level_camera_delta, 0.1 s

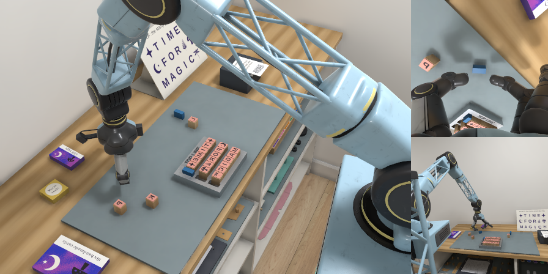R -223 944 906, 1 100 4, -17 -3 98, 42, tips 0 -34 158, 30 124 157, 0 31 160, -30 123 158. Base. Camera 996, 0 67 74, 100 0 0

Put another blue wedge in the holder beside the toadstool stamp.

R495501501500503501499t500501500i500499500m500500499r500502498 B500500500
